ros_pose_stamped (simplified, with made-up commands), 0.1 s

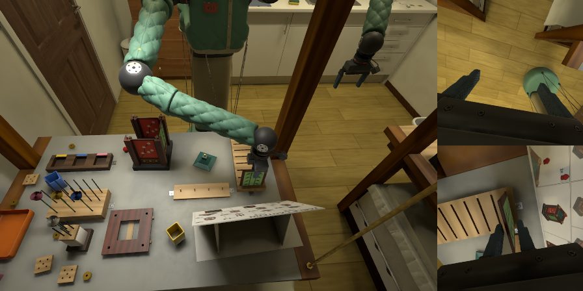R 833 81 136, 0 0 -100, 100 -5 0, 26. L 479 598 283, 0 0 -100, 0 -100 0, 110. Base. Camera 1317 -161 937, -62 10 -78, 12 99 3
right_pose: {position: {x: 0.8328, y: 0.0807, z: 0.1363}, orientation: {x: 0.726, y: 0.688, z: 0.001, w: 0.001}}
right_gripper: {position: 0.0259}
left_pose: {position: {x: 0.4785, y: 0.5984, z: 0.2835}, orientation: {x: 1.000, y: 0.000, z: 0.000, w: 0.000}}
left_gripper: {position: 0.1100}
base: {forward: 0.0000, left: 0.0000, turn_left: 0.000}

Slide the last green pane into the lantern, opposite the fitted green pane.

right_pose: {position: {x: 0.8330, y: 0.0808, z: 0.1358}, orientation: {x: 0.724, y: 0.690, z: 0.000, w: 0.001}}
right_gripper: {position: 0.0000}
left_pose: {position: {x: 0.4785, y: 0.5982, z: 0.2837}, orientation: {x: 1.000, y: 0.000, z: 0.000, w: 0.000}}
